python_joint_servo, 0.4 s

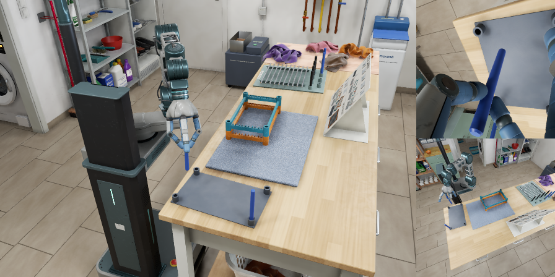R joints 59 88 -11 113 3 53 -88, -184 -340 1094, -37 -20 -91, 47 -88 0, 6, tips 0 -10 156, 97 0 156, 0 15 156, -97 0 156. Torso joints 582. Base. Camera -1149 -810 1812, 78 31 -55, 34 -94 -4
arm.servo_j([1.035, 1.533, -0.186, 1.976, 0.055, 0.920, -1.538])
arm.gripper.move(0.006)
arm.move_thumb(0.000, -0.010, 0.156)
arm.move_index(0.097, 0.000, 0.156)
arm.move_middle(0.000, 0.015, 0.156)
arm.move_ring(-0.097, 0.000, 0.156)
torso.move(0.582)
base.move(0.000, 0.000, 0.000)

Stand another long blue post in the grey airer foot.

arm.servo_j([1.131, 1.654, -0.129, 2.074, -0.080, 0.765, -1.635])
arm.gripper.move(0.000)
arm.move_thumb(0.000, 0.018, 0.135)
arm.move_index(0.098, 0.000, 0.156)
arm.move_middle(0.000, -0.033, 0.107)
